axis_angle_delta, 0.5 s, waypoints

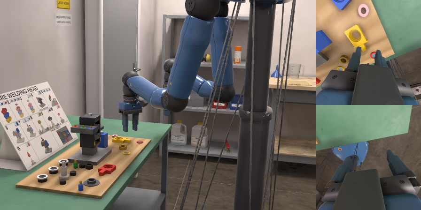R 292 -325 970, 0 0 -100, 0 -100 0, 94. L 418 -72 934, 1 0 -100, -66 -75 -1, 39. Base. Camera -88 1485 1395, 23 -95 -21, -97 -24 3

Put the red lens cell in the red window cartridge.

right position: 0.0 0.0 0.0
left position: -4.8 0.3 -3.3; rotation: -0.03 0.03 -1.00 3.4
base: 0.0 0.0 0.0
